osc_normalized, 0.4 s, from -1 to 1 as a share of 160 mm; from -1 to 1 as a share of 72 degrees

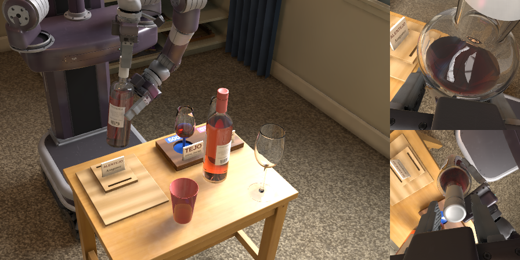R 256 24 763, 3 -15 -99, -93 37 -9, 46. L 261 -1 597, 16 -86 -48, -98 -18 0, 74. Base. Camera 1357 -473 1416, -66 46 -60, 54 84 5

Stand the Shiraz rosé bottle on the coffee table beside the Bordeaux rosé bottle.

[0.001, -0.009, 0.098, 0.000, 0.005, 0.053, -0.26, 0.000, 0.000, 0.000, 0.000, 0.000, 0.000, -0.36, 0.000, 0.000, 0.000]
